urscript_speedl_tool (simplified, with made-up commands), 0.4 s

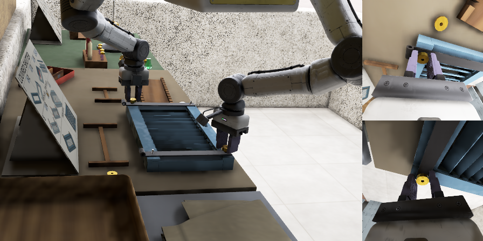R 183 548 1260, 1 100 0, -69 0 72, 30. L -121 544 1608, 0 100 0, 95 0 32, 24. Base. Camera 1412, 3 36 93, 100 -9 0

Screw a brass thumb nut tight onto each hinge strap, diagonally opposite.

right: speedl(in_tool([0.000, -0.001, -0.001, -0.01, 0.01, 0.02]), a=5)
right: rq_move(149)
left: speedl(in_tool([-0.001, -0.002, -0.002, 0.00, 0.00, 0.03]), a=5)
left: rq_move(149)
set_base([0.000, 0.000, 0.000])
